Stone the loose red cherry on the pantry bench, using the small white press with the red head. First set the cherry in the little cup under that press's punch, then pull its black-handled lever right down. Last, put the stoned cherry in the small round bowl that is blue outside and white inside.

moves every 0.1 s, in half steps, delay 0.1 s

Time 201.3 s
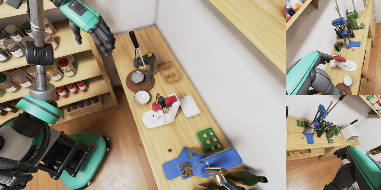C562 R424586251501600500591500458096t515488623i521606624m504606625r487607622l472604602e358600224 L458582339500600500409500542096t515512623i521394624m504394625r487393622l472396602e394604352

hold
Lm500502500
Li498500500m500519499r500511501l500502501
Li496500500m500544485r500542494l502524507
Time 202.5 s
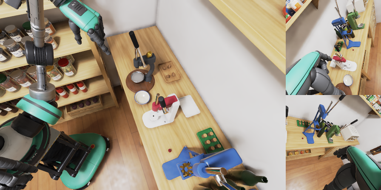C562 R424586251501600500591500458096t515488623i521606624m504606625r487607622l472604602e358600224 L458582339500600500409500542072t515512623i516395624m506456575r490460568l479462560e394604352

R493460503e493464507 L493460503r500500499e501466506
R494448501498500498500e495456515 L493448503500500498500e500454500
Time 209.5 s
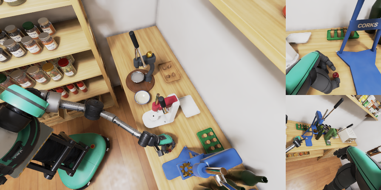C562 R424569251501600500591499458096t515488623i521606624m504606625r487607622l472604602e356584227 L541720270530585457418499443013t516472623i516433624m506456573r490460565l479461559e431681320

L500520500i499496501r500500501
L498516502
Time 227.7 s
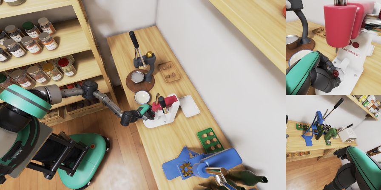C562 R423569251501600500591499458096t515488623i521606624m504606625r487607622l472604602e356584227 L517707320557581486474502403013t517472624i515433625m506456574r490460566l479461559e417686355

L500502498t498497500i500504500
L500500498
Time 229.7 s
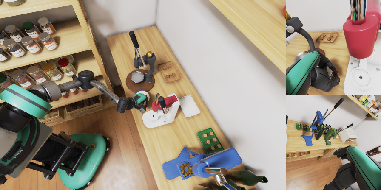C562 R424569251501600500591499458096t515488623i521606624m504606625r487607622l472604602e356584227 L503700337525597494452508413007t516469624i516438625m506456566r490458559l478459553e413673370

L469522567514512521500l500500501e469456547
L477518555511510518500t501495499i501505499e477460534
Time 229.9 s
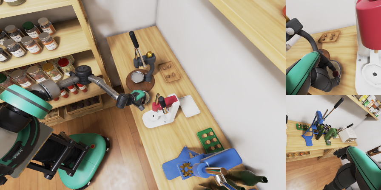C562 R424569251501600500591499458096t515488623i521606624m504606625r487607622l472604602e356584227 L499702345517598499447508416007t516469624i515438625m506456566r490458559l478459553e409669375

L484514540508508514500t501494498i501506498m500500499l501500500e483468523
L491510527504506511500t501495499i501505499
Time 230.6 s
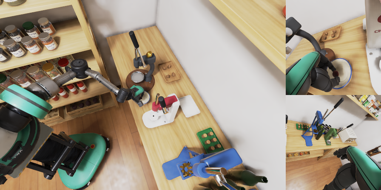C562 R424569251501600500591499458096t515488623i521606624m504606625r487607622l472604602e356584227 L497705351510600501443507418007t516469624i515438625m506456566r490458559l479459553e407663378

L508534520
L513550529
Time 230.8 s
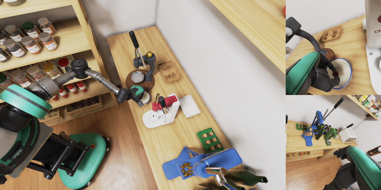C562 R424569251501600500591499458096t515488623i521606624m504606625r487607622l472604602e356584227 L497706352510600501443507418007t516469624i515438625m506456567r490458559l479459553e407664379

L513556527
L509550518
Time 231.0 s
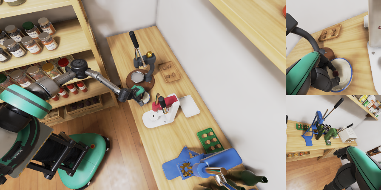C562 R424569251501600500591499458096t515488623i521606624m504606625r487607622l472604602e356584227 L498711354510600501443507418007t516469624i515438625m506456567r490458559l479459553e406664379

L503536507t500495499i501505498
L500522500t500496500i501504499
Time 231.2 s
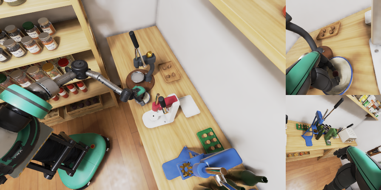C562 R424569251501600500591499458096t515488623i521606624m504606625r487607622l472604602e356584227 L499717357509600501443506418007t516469624i515438625m506456567r490458559l479459553e406667378

L498516500t500496499
L498510500
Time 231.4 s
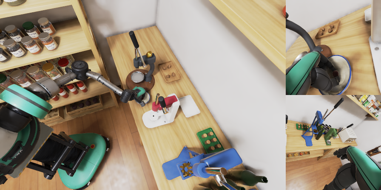C562 R424569251501600500591499458096t515488623i521606624m504606625r487607622l472604602e356584227 L499720357510600501443507418007t516469624i516438625m506456567r490458559l479459553e405667378

Li500505499
Lt500495499i500507498
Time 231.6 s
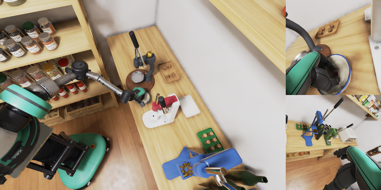C562 R423569251501600500591499458096t515488623i521606624m504606625r487607622l472604602e356584227 L499720357510599502443507418007t516468624i516437625m506456567r490458559l479459553e405667378

Lt501494499i501508498m500500499
Lt501495499i501506498r500500499
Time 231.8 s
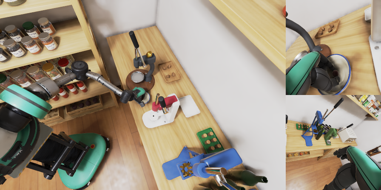C562 R423569251501600500591499458096t515488623i521606624m504606625r487607622l472604602e356584227 L499720357510599502443507418006t516468624i515437625m506456567r490458559l479459553e405667378

L500502498t500498500i500502500r500500499
L500500498t500501500i500499500m500500501r500500501
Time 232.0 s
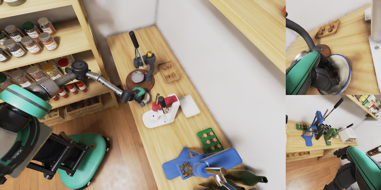C562 R424569251501600500591499458096t515488623i521606624m504606625r487607622l472604602e356584227 L499720357510599502443507418006t516468624i515438625m507456566r490458559l479459553e405667378

Li500498500r500500501
Lt500502500i500498500
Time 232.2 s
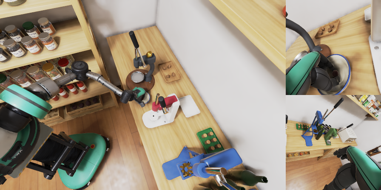C562 R424569251501600500591499458096t515488623i521606624m504606625r487607622l472604602e356584227 L499720357510599501443507418007t516469624i515437626m507456566r490458558l479459553e406668378

Lt500503500i500497500
L498498500t500504500i500497500
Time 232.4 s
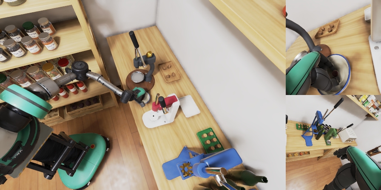C562 R424569251501600500591499458096t515488623i521606624m504606625r487607622l472604602e356584227 L499720357510600501443507418008t516469624i515435625m507456567r490458559l479459553e406668378

L500484500t500505500
L500466500
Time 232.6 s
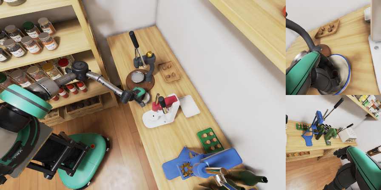C562 R424569251501600500591499458096t515488623i521606624m504606625r487607622l472604602e356584227 L499720357510600501443507418011t516471624i515433625m507456567r490458559l479459553e406668378

L500444500m500500502r500500502l500501502
L496430499t499501500m500502504r500501505l500502503
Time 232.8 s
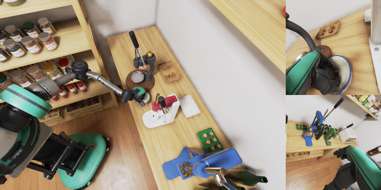C562 R424569251501600500591499458096t515488623i521606624m504606625r487607622l472604602e356584227 L499717357510600501443507418014t516474624i515432625m507456567r490458559l479459553e406666378

L488430498
L476442495m500501504r500501504l500501503e493444517
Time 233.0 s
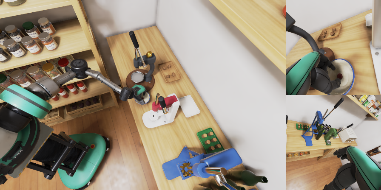C562 R424569251501600500591499458096t515488623i521606624m504606625r487607622l472604602e356584227 L499710357510599501443507418015t516474624i515432625m507457569r491459561l479460555e406663379

L467454492e490404522
L460464486r499500502e490358512
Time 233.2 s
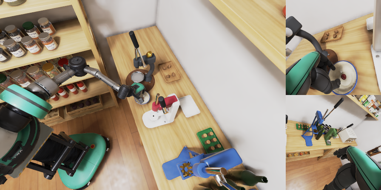C562 R424569251501600500591499458096t515488623i521606624m504606625r487607622l472604602e356584227 L497704356510599501443507418014t515474624i515432625m507458571r491459564l479461557e405658381

L456470485m500499502l500500502
L447466488
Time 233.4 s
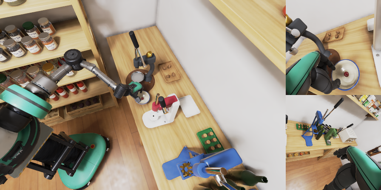C562 R424569251501600500591499458096t515488623i521606624m504606625r487607622l472604602e356584227 L493700355510599502443507418015t515474624i515432625m507458572r490460565l479461558e404645383

L430462484500500502500
L422462483
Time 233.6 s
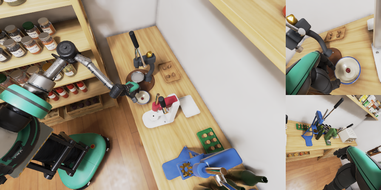C562 R424569251501600500591499458096t515488623i521606624m504606625r487607622l472604602e356584227 L488697353511599502443508418015t515474624i515432625m507457573r490460566l478462559e402632382

L428468484
L443476487
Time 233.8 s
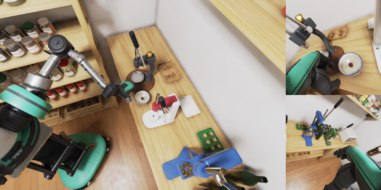C562 R424569251501600500591499458096t515488623i521606624m504606625r487607622l472604602e356584227 L478692351511599502443508418015t515474624i515432625m507457574r490459566l478461559e394620382

L461482491
L477488494
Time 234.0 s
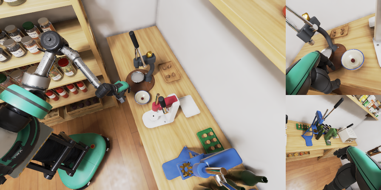C562 R423569251501600500591499458096t515488623i521606624m504606625r487607622l472604602e356584227 L473690350511599502443507418015t515474624i515432625m507457574r490459566l478461559e391617382

hold
hold
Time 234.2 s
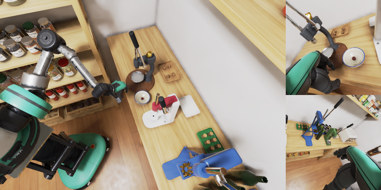C562 R424569251501600500591499458096t515488623i521606624m504606625r487607622l472604602e356584227 L471689349510599502443507418015t515474624i515432625m507457574r490459566l478461559e390616382

L500500500
hold
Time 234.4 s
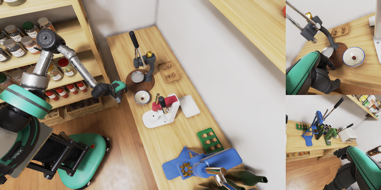C562 R424569251501600500591499458096t515488623i521606624m504606625r487607622l472604602e356584227 L471689349510599502443507418015t515474624i515432625m507457574r490459566l478461559e390616382

hold
hold
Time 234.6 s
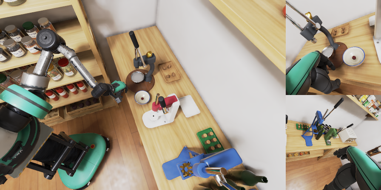C562 R424569251501600500591499458096t515488623i521606624m504606625r487607622l472604602e356584227 L471689349510600502443507418015t515474624i515432625m507457574r490459566l478461559e390616382

hold
hold
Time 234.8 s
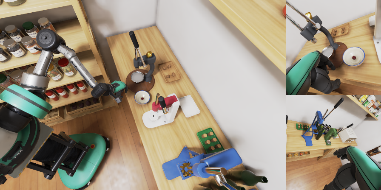C562 R424569251501600500591499458096t515488623i521606624m504606625r487607622l472604602e356584227 L471689349510600502443507418015t515474624i515432625m507457574r490459566l478461559e390616382

hold
hold
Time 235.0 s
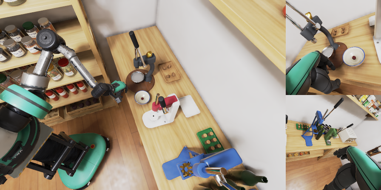C562 R424569251501600500591499458096t515488623i521606624m504606625r487607622l472604602e356584227 L471689349510600502443507418015t515474624i515432625m507457574r490459566l478461559e390616382

done
